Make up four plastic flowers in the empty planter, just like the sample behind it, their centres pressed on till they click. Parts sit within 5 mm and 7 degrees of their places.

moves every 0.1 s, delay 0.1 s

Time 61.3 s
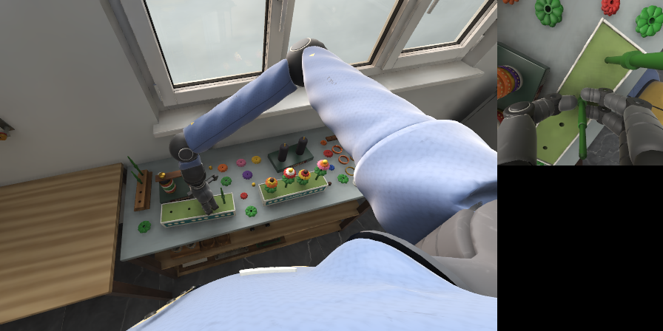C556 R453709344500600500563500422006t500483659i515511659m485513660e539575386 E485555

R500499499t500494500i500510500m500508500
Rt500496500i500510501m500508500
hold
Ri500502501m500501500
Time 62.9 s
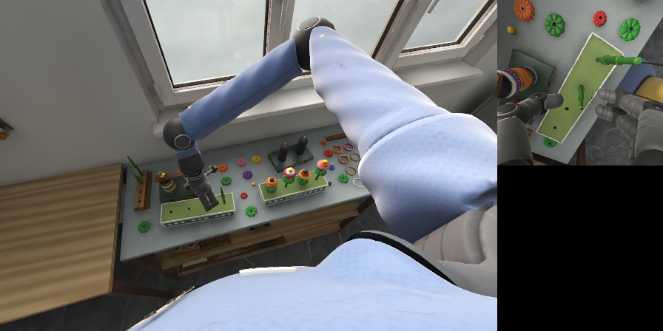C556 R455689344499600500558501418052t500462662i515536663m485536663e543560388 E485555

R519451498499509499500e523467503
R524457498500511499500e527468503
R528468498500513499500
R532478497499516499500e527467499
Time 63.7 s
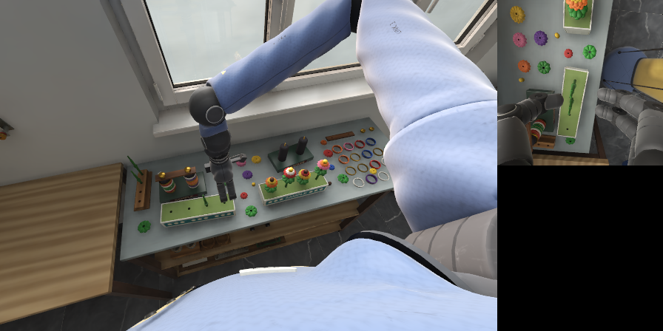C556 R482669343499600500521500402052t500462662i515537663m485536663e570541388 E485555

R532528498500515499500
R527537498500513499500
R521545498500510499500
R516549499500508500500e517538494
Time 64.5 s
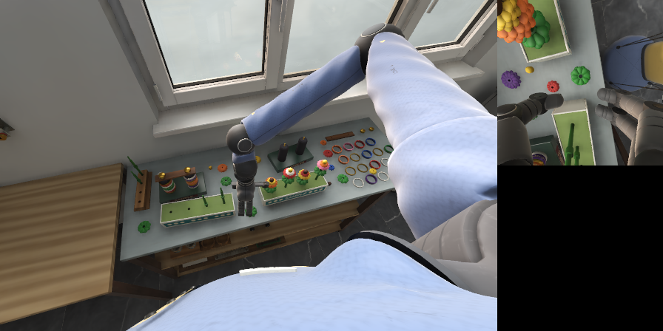C556 R497706342501600499494499400052t500462662i515537663m485536663e583570384 E485555

R501536498501504501500e511535491
R500524499e509527492
R499512499
R499503499
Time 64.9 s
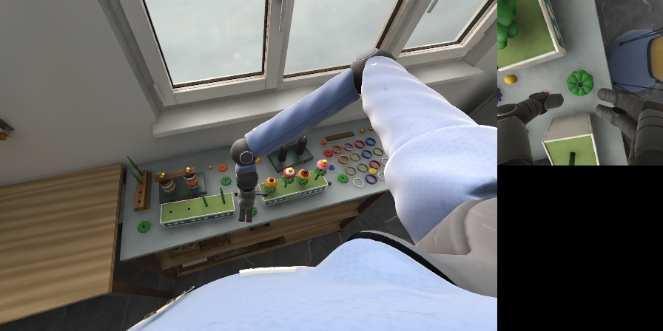C556 R498718342500600500490500400052t500462662i515537663m485536663e584581382 E485555

hold
hold
hold
R499499499
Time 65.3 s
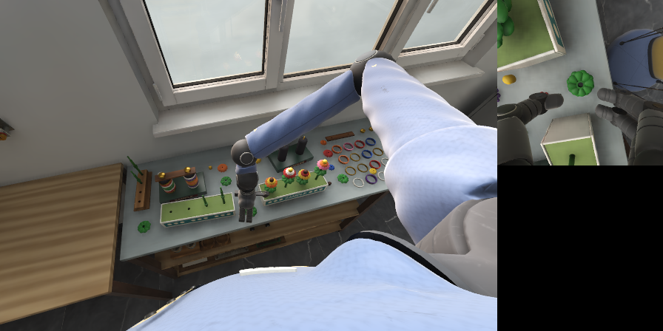C556 R498718342500600500490500400052t500462662i515537663m485536663e585581382 E485555

hold
hold
R505506499
R510513499
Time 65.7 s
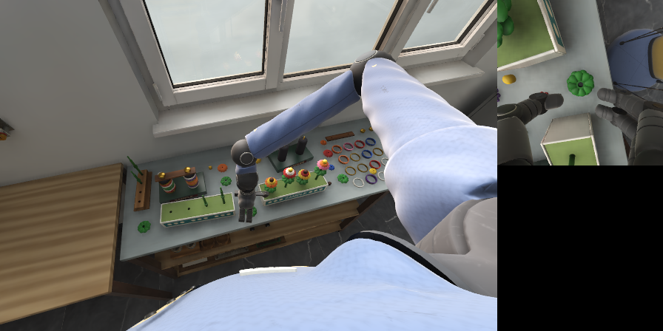C556 R499719342500600500490500400052t500462662i515537663m485536663e586581381 E485555

R511516499
R509514499500501500500
R504511498
R501508499
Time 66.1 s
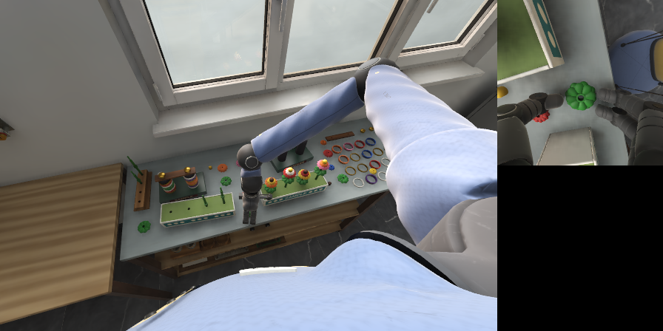C556 R502726342500600500489500401052t500462662i515537663m485536663e589585379 E485555

R499504500
hold
hold
hold
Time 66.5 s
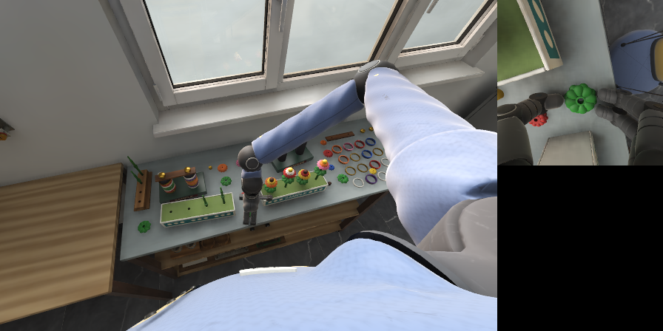C556 R502726342500600500489500401052t500462661i515537663m485537663e589586379 E485555

Ri500500501m500500501
hold
Rt500500501
hold
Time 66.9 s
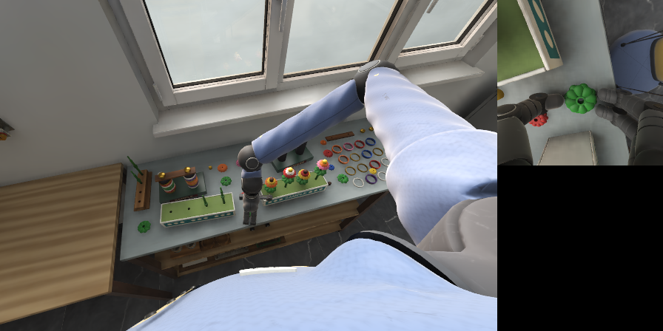C556 R502726342500600500489500401052t500462661i515537663m485537663e589586379 E485555

Rt500504497i500495497m500496497
Rt500505497m500495497
Ri500495497
R499500498t500498501i500501499m500501500
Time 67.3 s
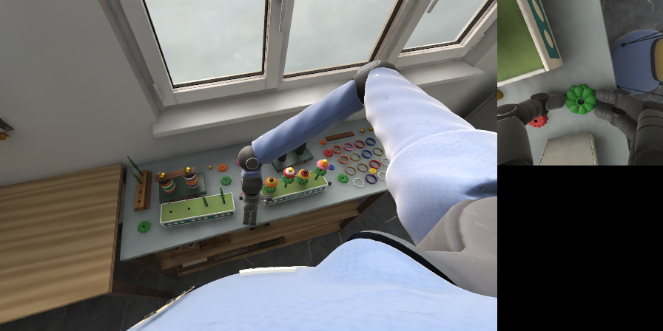C556 R502727342500600500489500401046t500465659i515533660m485534661e589586379 E485555

Rt500499501i500501500m500499500
Rt500501501i500500501
Ri500498499m500498499
Rt500503499
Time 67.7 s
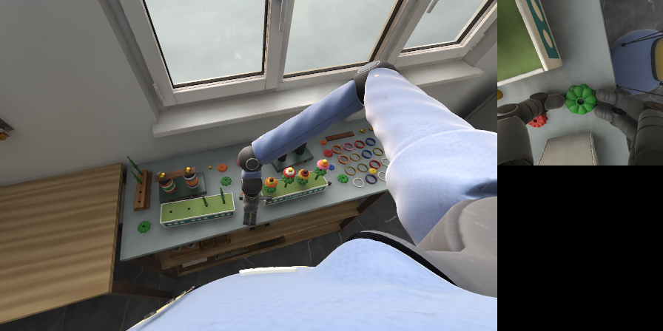C556 R502727342500600500489500401047t500464660i515534660m485534661e589586379 E485555

hold
Rt500503498
hold
R500497499
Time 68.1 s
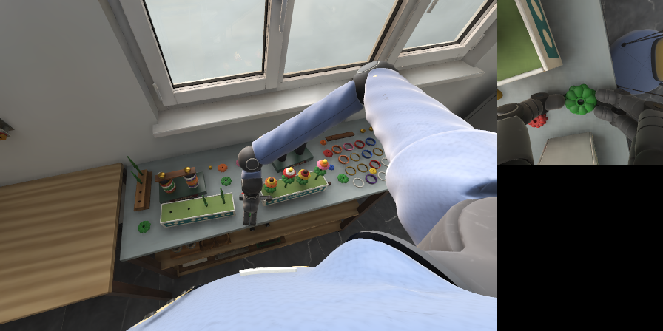C556 R502727342500600500489500401046t500465659i515533660m485534660e589587379 E485555

R500491499
R499482499
R499471499e501480504
R498460499e502472506
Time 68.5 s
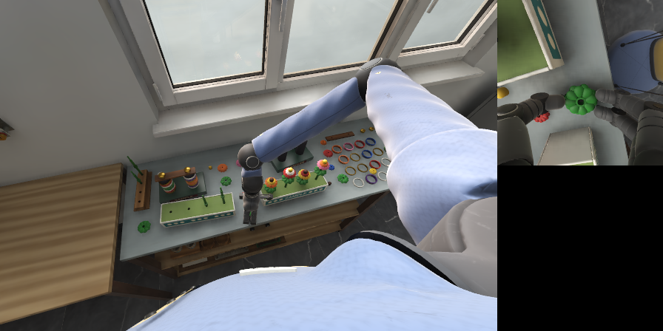C556 R502720342500600500489500401046t500465659i515533660m485534660e590582380 E485555

R497451499e502468506
R495445498e501463507
R493442498
R489442498
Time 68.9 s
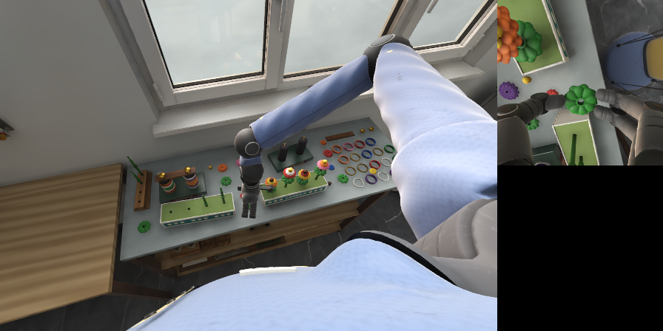C556 R500699342499600500489500401046t500465659i515533660m485534660e589567383 E485555

R484443497
R479446497500498499500e481460508
R476455497500493499500
R474465497499487499500
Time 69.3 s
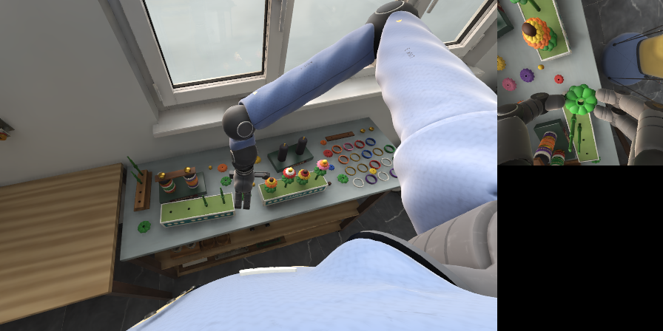C556 R493677341499600501493501400046t500465659i515533660m485534660e581551386 E485555

R472474496499483499500e472473505
R470480497500482499500e463465505
R464486496500481500500e457472503
R459491495500480500500e457485502
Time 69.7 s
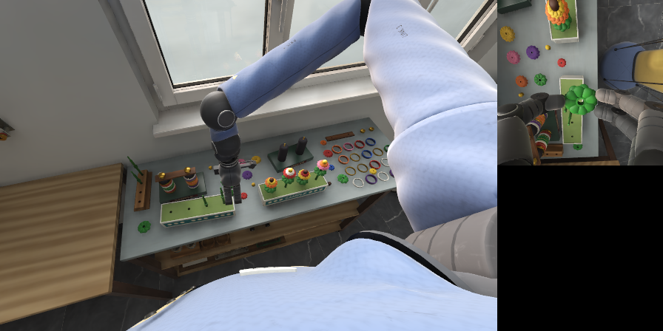C556 R480669340500600500519500402046t500465659i515533660m485534660e565539388 E485555

R458497495500480500500e458495501
R458498496500481500500e462499501
R463502496500481500500e467504500
R467505496500481501500e469505498
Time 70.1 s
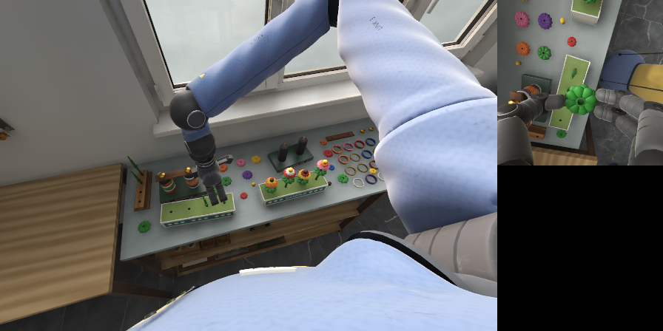C556 R466668339501600499543499410046t500465659i515533660m485534660e552537389 E485555

R469508496500483501500e472506498
R470512496500486501500
R471521496501492500500
R473529496
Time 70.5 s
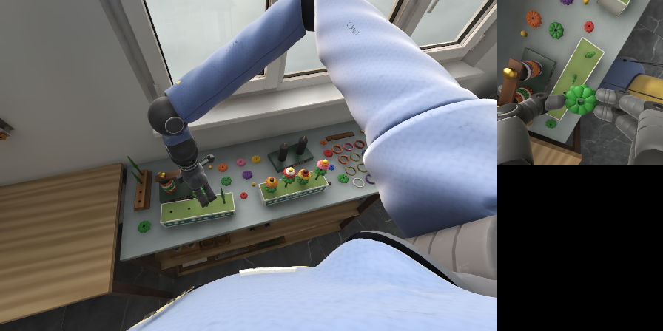C556 R452674339500600500563499422046t500465659i515533660m485534660e534542388 E485555

R482529497
R492524498500500501500
R498513499
R500504499
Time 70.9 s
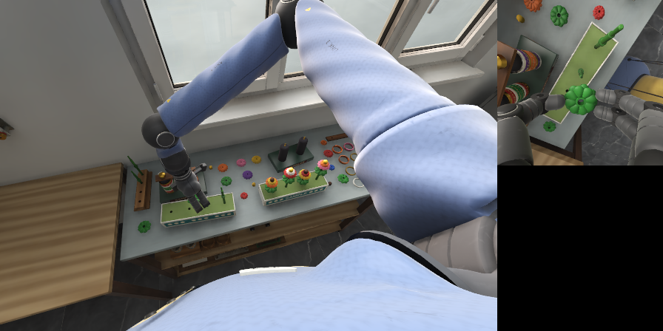C556 R447684338500600499563499423046t500465659i515533660m485534660e530550387 E485555

hold
hold
hold
hold
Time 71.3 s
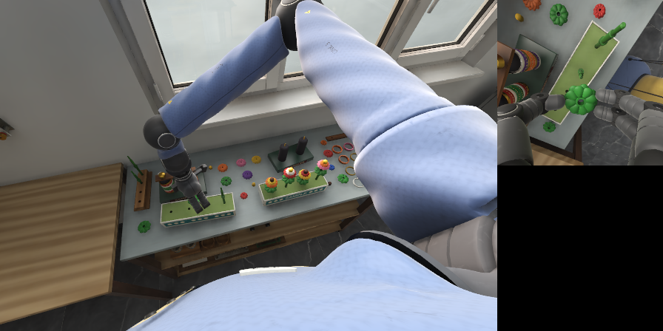C556 R447684338500600500563500422046t500465659i515533660m485534660e529550387 E485555

hold
hold
hold
R500499499
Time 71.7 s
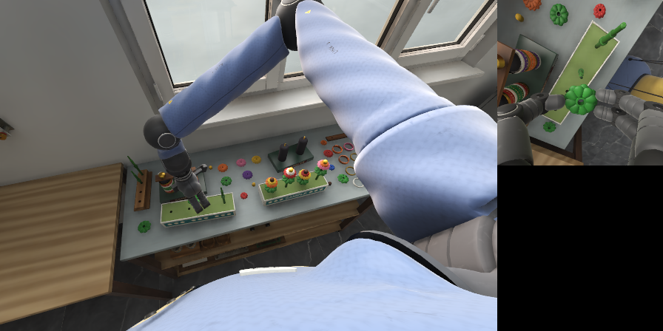C556 R447684338500600500563500422046t500465659i515533660m485534660e530550387 E485555

hold
hold
hold
hold
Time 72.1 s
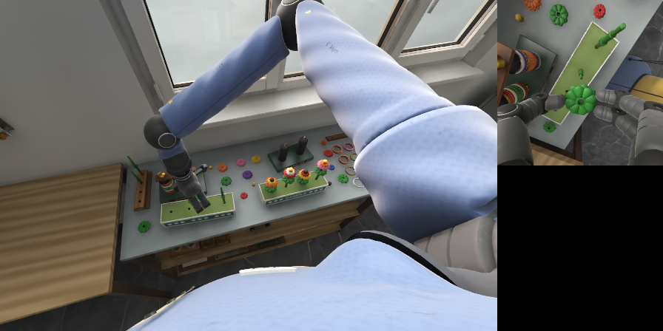C556 R447684338500600500563500422046t500465659i515533660m485534660e530550387 E485555

hold
hold
R506501505
R513503511
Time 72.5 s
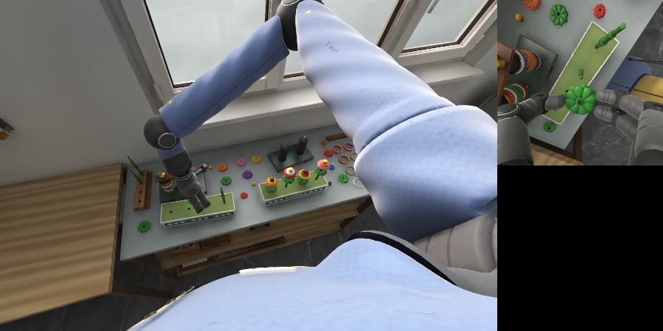C556 R447684338500600500563500423046t500465659i515533660m485534660e530550387 E485555

R516504513
R513504511
R508503507
R502503501e503501500
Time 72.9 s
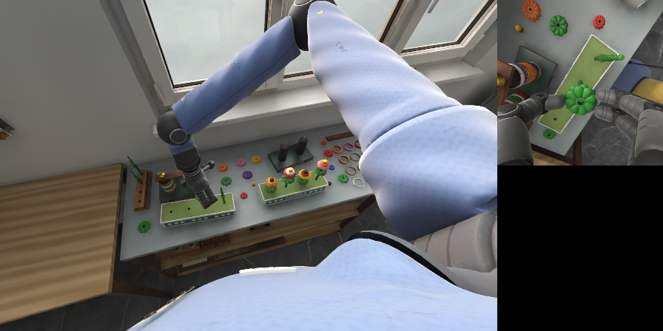C556 R453687344500600500563500422046t500465659i515533660m485534660e538551388 E485555

R499503498e498500501
R498504498e499502500
R499506499e502507500
R500507500
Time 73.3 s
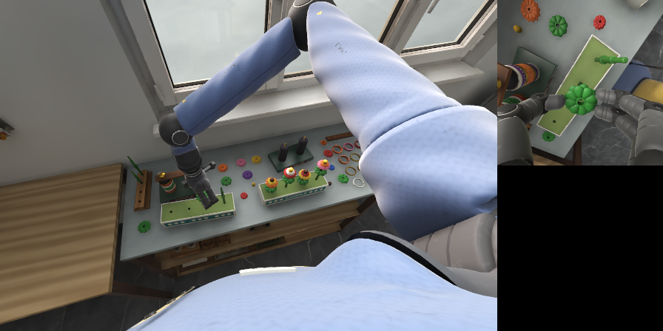C556 R454688344500600500563500422046t500465659i515533660m485534660e537551389 E485555

R500508499
R500510498
R499508499
R499506499
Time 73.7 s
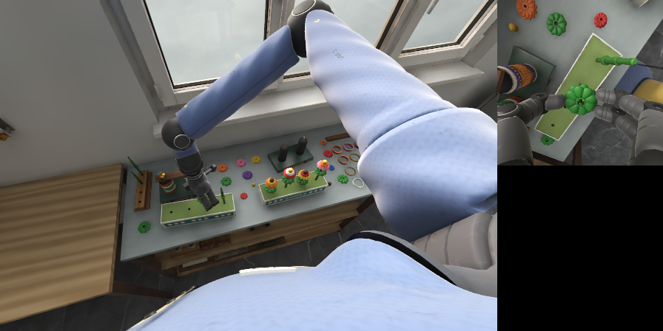C556 R454693344500600500563500422046t500465659i515533660m485534660e537555388 E485555

R499505499
R499504499
R500503499
R500503498
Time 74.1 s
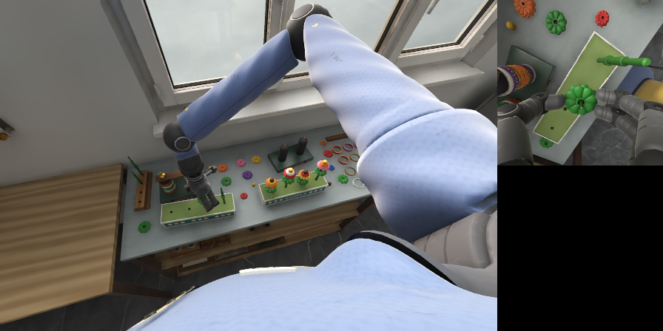C556 R454696344500600500563500422046t500465659i515533660m485534660e537557388 E485555

hold
hold
hold
hold
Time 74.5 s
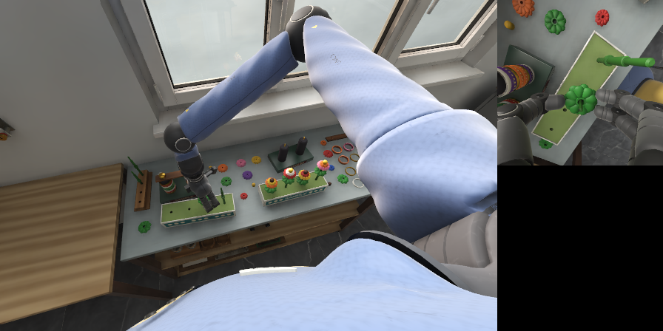C556 R454696344500600500563500422046t500465659i515533660m485534660e537558388 E485555

hold
R499505499
R499512499
R499517499
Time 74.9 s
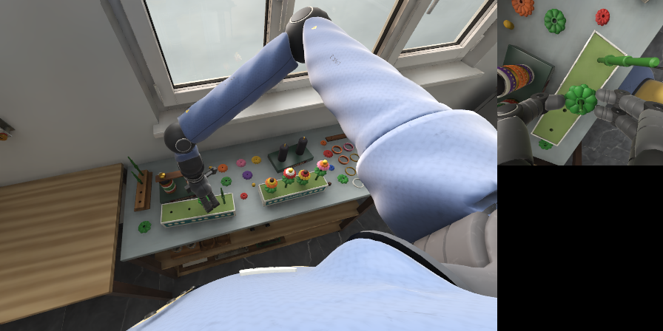C556 R454699344500600499563500422046t500465659i515533660m485534660e536560388 E485555

R499516500
R499514499
R500512498e499509499
Re500503500
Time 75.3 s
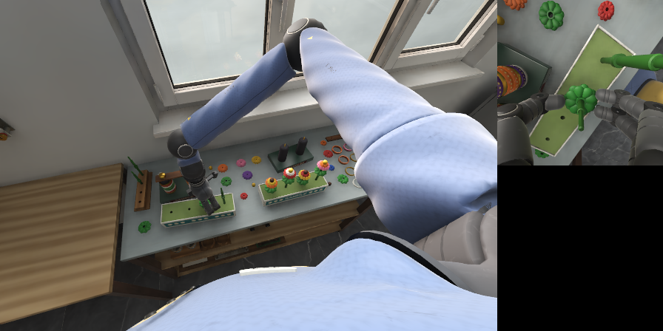C556 R454705344500600499563499423046t500465659i515533660m485534660e536564387 E485555

R499501499
hold
hold
Rt500501499
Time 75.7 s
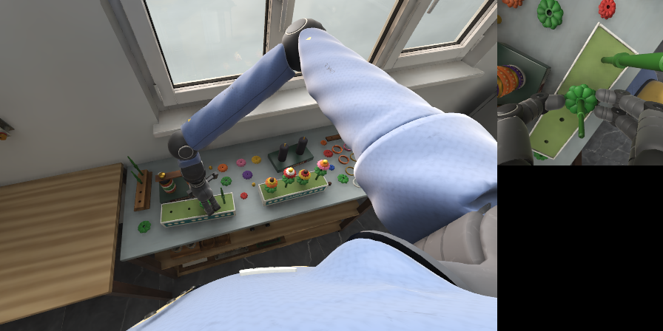C556 R454706344500600500563500423046t500465659i515533660m485534660e535564387 E485555

Rt500501500m500499500
Rt500500501i500501500m500501500
Rt500499503i500502503m500502503
Rt500499502i500502502
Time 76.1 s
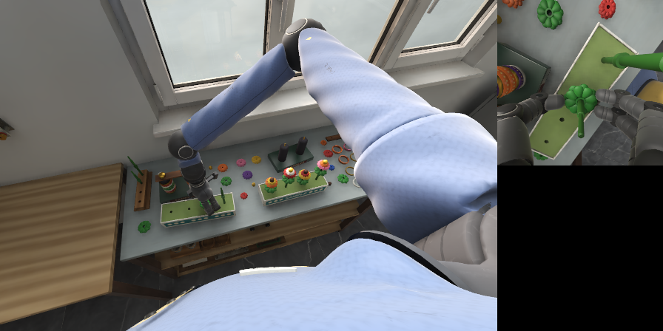C556 R454706344500600500563500423048t500464660i515534660m485535661e535564387 E485555

Rm500501502
Ri500501502m500501501
hold
Rt500499500i500501501
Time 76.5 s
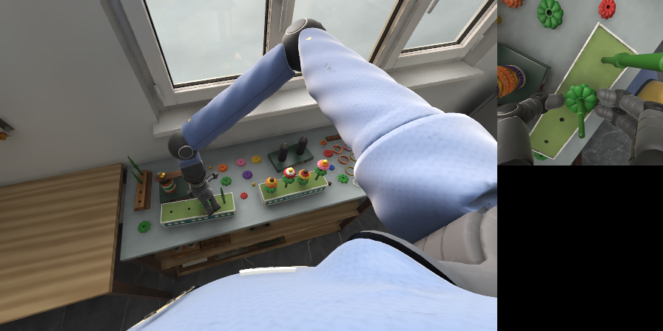C556 R454706344500600500563500423051t500463661i515536663m485537663e535564387 E485555

hold
Rt500499501
R500498499
R500492499
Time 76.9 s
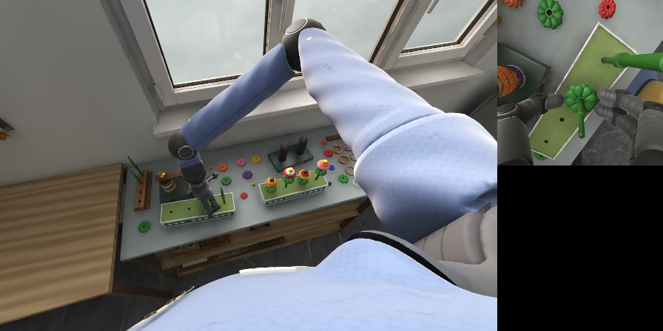C556 R454705344500600500563500423052t500462662i515536663m485537663e536564387 E485555

R499483499
R499471499
R500461498
R500452499e506466502
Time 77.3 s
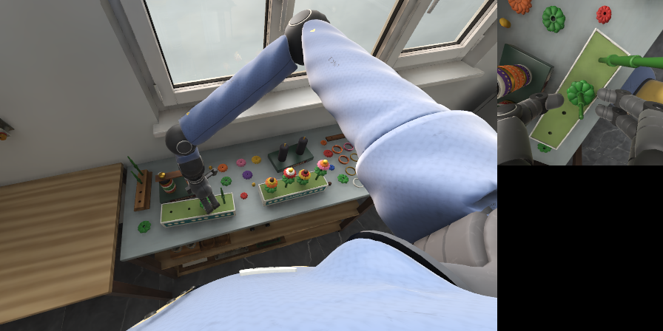C556 R454695344500600500563500422052t500462662i515536663m485537663e537557388 E485555

R501448500
R504448505
R508453511e521462501
R514464518e526471500
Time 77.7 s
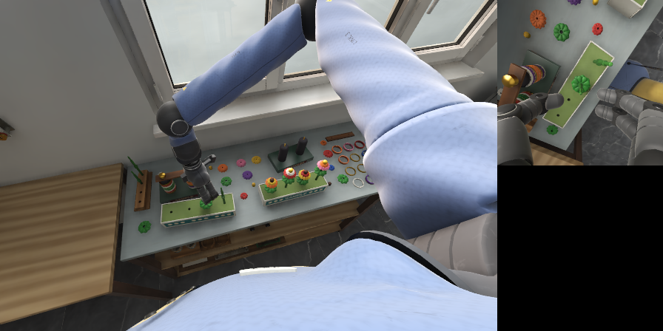C556 R456675346500600500563500422052t500462662i515536663m485537663e543541389 E485555

R519475525e533479500
R524487533
R528495540
R532499543
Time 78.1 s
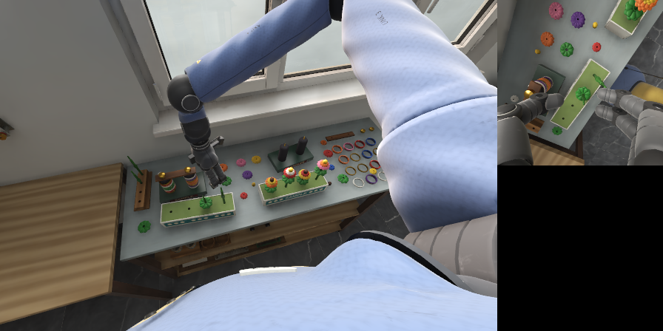C556 R465667360500600499563500422052t500462662i515536663m485537663e558534388 E485555

R533499543
R532499543e541495496
R532499543e539495495
R532501544e536498494
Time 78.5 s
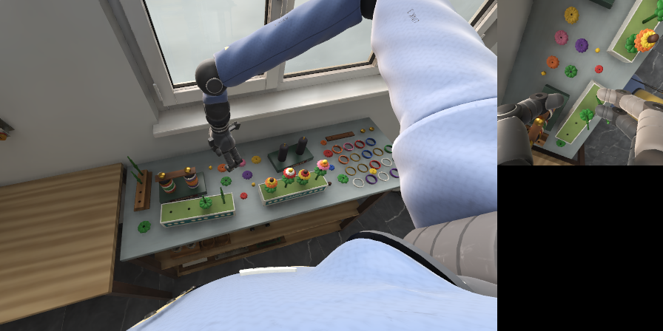C556 R477668375500600499563499422052t500462662i515536663m485537663e571534387 E485555

R532507542e533502494
R531512542501500500500
R529517540
R527527536
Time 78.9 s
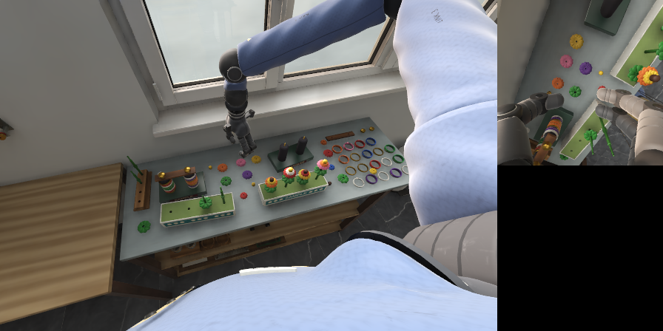C556 R493673396500600499563499423052t500462662i515536663m485537663e587534384 E485555

R523534532
R519541526e504524501
R516545520
R511549515
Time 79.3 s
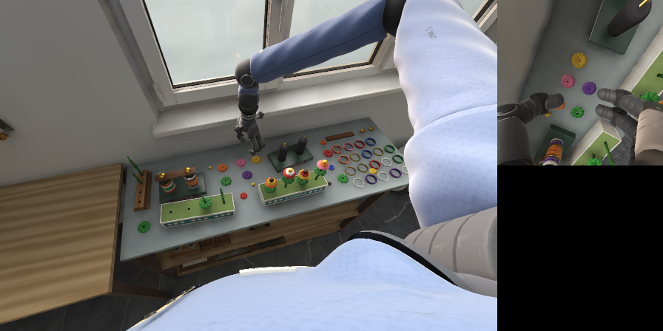C556 R502691407500600499563499423052t500462662i515536663m485537663e589545384 E485555

R508553510
R504551506
R502547503
R500537501e495533499
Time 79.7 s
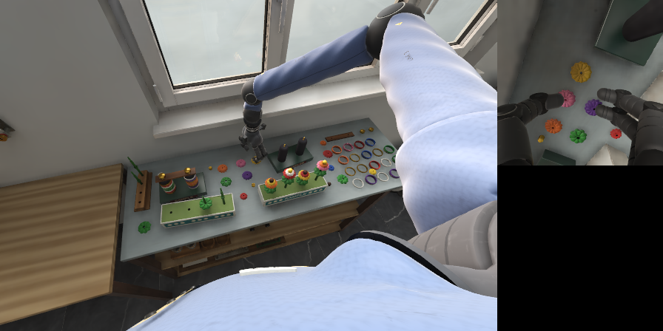C556 R505710411500600499563499423052t500462662i515536663m485537663e587556384 E485555

R499525499e502529497
R499512498e504521497
hold
hold
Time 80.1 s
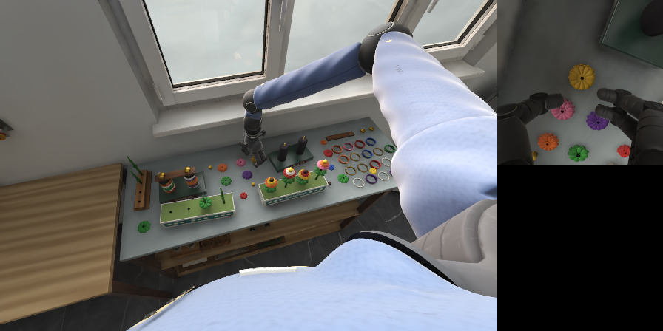C556 R505718411500600499563500423052t500462662i515536663m485537663e587566383 E485555

R499499498
hold
hold
hold
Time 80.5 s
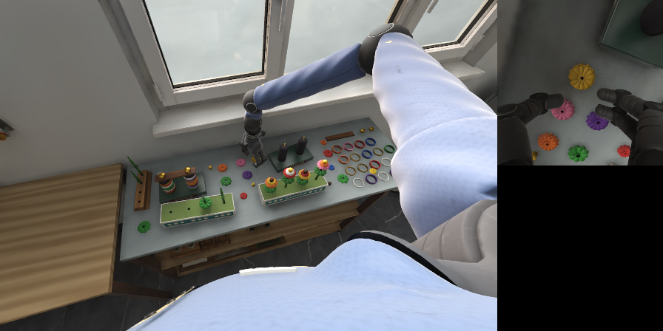C556 R505718411500600500563500423052t500462662i515536663m485537663e587566384 E485555

hold
hold
R507505505t500500499i500500499m500499499
R514511510
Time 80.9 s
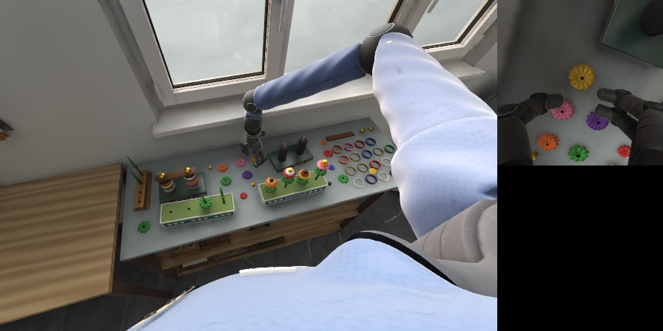C556 R506719412500600500563500423052t500462662i515536663m485537663e587566384 E485555

R516515512
R512515510
R506513505
R502510500
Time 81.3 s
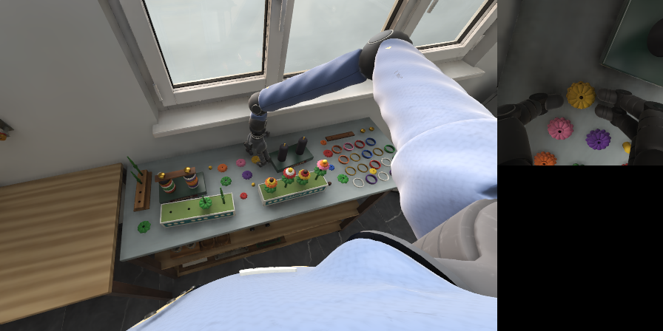C556 R511726416500600499563500423051t500462661i515536662m485536663e588570382 E485555

hold
hold
hold
hold
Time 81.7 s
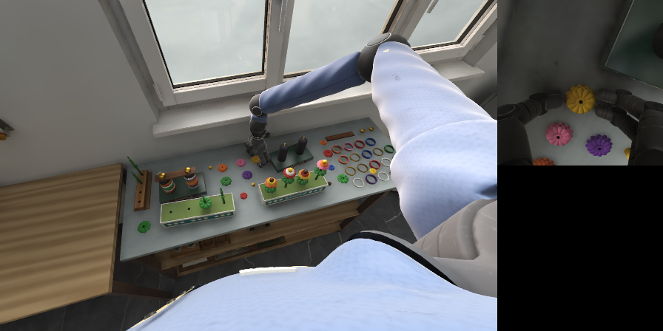C556 R511727416500600500563500423051t500462661i515536662m485536662e588571383 E485555

Ri500500501
hold
Rt500501500
hold
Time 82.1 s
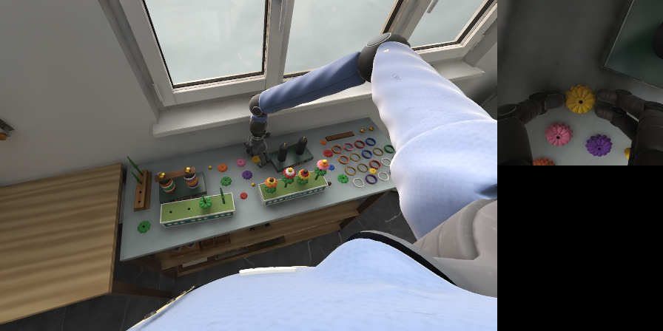C556 R511727416500600500563500423051t500462661i515536662m485536662e588571383 E485555

Rt500505497i500496498m500496498
R499501499t500505498i500495498
R499501499m500496498
Rt500498501i500501500m500501500
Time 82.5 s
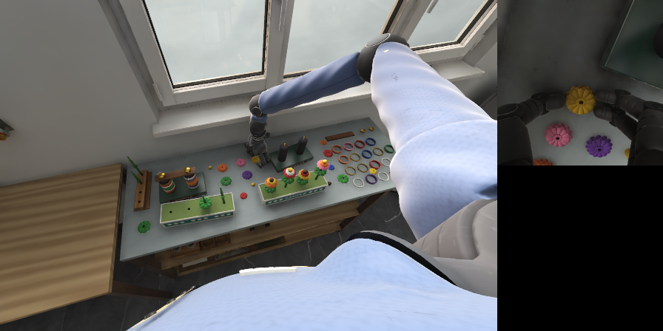C556 R511727416500600499563499423045t500466659i515533660m485533660e588571383 E485555

Rt500500501i500499500m500500501
Rt500501500
Rt500502498m500499499
Rt500502498i500498499
